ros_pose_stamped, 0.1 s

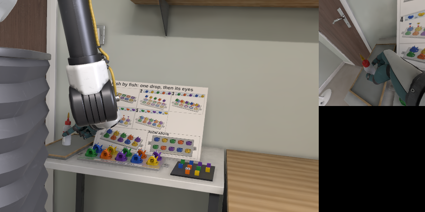R 478 -167 72, 21 82 -53, 96 -27 -3, 14, tips 15 26 124, 15 66 126, 7 44 64, -10 41 57, -21 41 52. Base. Camera -623 -263 336, 97 -21 -13, -21 -98 6
pose: {position: {x: 0.4778, y: -0.1669, z: 0.0725}, orientation: {x: -0.703, y: -0.521, z: -0.377, w: 0.303}}
gripper: {position: 0.0136}
thumb: {thumb_x: 0.0147, thumb_y: 0.0263, thumb_z: 0.1244}
index: {index_x: 0.0148, index_y: 0.0658, index_z: 0.1256}
middle: {middle_x: 0.0069, middle_y: 0.0441, middle_z: 0.0638}
ring: {ring_x: -0.0096, ring_y: 0.0410, ring_z: 0.0573}
little: {little_x: -0.0214, little_y: 0.0409, little_z: 0.0516}
base: {forward: 0.0000, left: 0.0000, turn_left: 0.000}

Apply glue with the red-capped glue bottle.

pose: {position: {x: 0.4713, y: -0.1723, z: 0.0892}, orientation: {x: -0.712, y: -0.443, z: -0.403, w: 0.367}}
gripper: {position: 0.0000}
thumb: {thumb_x: 0.0155, thumb_y: 0.0375, thumb_z: 0.1219}
index: {index_x: 0.0164, index_y: 0.0557, index_z: 0.1231}
middle: {middle_x: 0.0068, middle_y: 0.0449, middle_z: 0.0633}
ring: {ring_x: -0.0105, ring_y: 0.0417, ring_z: 0.0568}
little: {little_x: -0.0211, little_y: 0.0410, little_z: 0.0512}
base: {forward: 0.0000, left: 0.0001, turn_left: 0.000}
